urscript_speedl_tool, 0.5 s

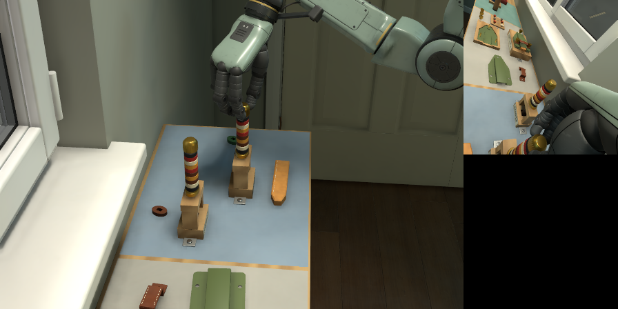R 20 626 1140, 0 100 0, -68 0 -73, 18, tips 19 37 148, 31 74 150, 8 74 149, -13 49 78. Camera 813, 0 54 84, 100 0 0

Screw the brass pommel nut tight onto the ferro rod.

speedl(in_tool([0.002, 0.002, 0.000, 0.00, 0.00, 1.37]), a=5)
rq_move(252)
set_thumb([0.001, 0.008, -0.004])
set_index([-0.001, -0.004, -0.002])
set_middle([0.000, -0.005, -0.002])
set_ring([0.000, 0.000, -0.007])
